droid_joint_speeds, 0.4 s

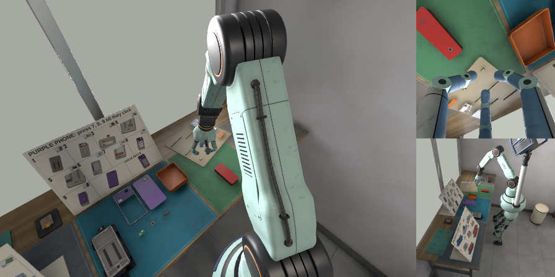R joints 27 31 112 15 29 -64, 436 -198 130, 12 5 -99, 91 40 13, 35, tips 0 -26 147, 22 13 147, -22 13 146. Torso joints 315. Base. Camera 26 153 768, 50 -47 -72, -69 -73 0

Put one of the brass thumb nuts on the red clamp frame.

[0.01, 0.00, 0.00, 0.01, 0.00, -0.01, 0.75, 0.000, 0.000, 0.000, 0.000, 0.000, 0.000, 0.000, 0.000, 0.000, 0.000, 0.082, 0.139, -0.019]
